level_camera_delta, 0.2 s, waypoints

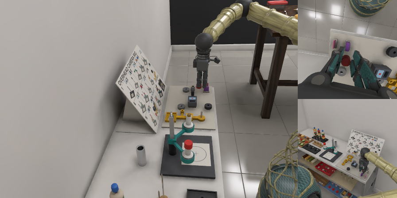R 234 681 1157, 0 100 0, -28 0 -96, 28. Camera 1529, -4 55 83, 100 8 0

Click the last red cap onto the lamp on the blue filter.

R480440430500500500488
